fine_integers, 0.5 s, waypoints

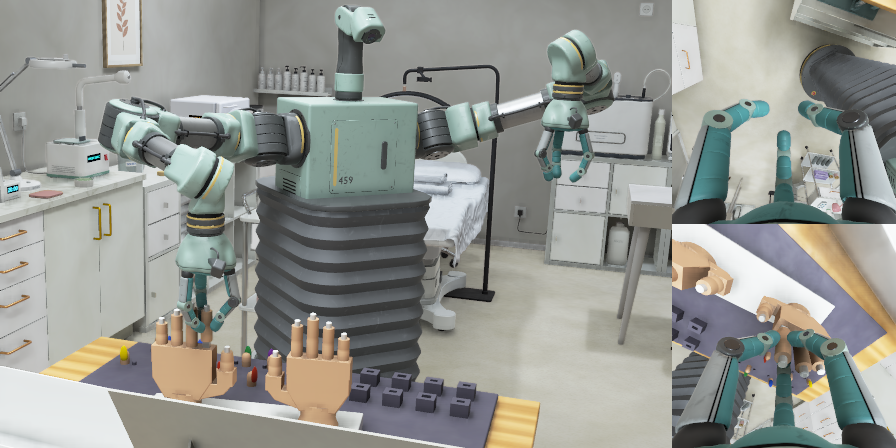R 476 -490 190, -1 1 -100, -61 -79 0, 12, tips 0 -14 146, 11 7 146, -13 7 146. L 417 280 389, 0 0 -100, 0 -100 0, 39, tips 0 27 147, 24 -14 147, -24 -14 147. Base. Camera 1746 -935 653, -86 46 -22, 46 89 4
47647,-48990,18957,-29670,10054,198,1154,0,-1364,14615,1058,652,14595,-1331,742,14625,41748,27962,38868,31410,10,-45,3917,0,2736,14685,2387,-1405,14660,-2385,-1407,14659,0,0,0

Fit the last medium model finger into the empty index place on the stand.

47653,-49196,16840,-29673,10071,223,1416,-100,854,13286,-1571,-798,12564,1411,-1053,12492,41713,28032,38871,31417,8,-46,3952,0,2734,14690,2414,-1428,14670,-2413,-1430,14670,8,5,1
